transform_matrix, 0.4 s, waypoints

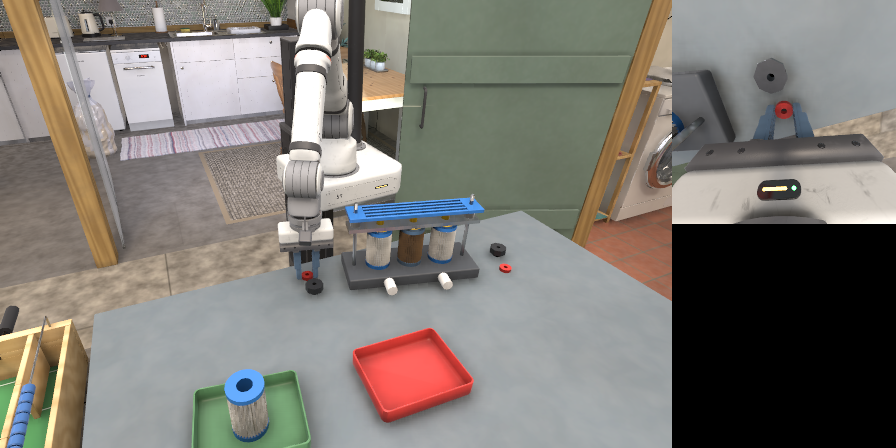R 494 -288 16, 0 0 -100, -31 -95 0, 25. Camera 1187 -577 583, -76 40 -51, 46 89 0
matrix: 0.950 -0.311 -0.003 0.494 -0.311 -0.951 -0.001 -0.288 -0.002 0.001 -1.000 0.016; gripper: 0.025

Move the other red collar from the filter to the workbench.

matrix: 0.950 -0.311 -0.002 0.494 -0.311 -0.950 -0.001 -0.288 -0.002 0.001 -1.000 0.014; gripper: 0.041
